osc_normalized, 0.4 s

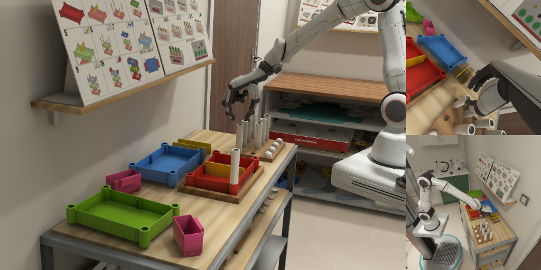R 623 126 176, 2 3 -100, 79 61 3, 35, tips 21 38 177, 34 94 178, 9 95 178, -14 57 93, -31 56 84. Base. Camera -497 1471 667, 66 -68 -31, -71 -71 3

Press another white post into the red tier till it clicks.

[0.005, -0.006, -0.028, 0.000, 0.000, 0.000, 0.48, 0.000, 0.000, 0.000, 0.000, 0.000, 0.000, 0.000, 0.000, 0.000, 0.000, 0.000, 0.000, 0.000, 0.000, 0.000, 0.000, 0.000, 0.000]
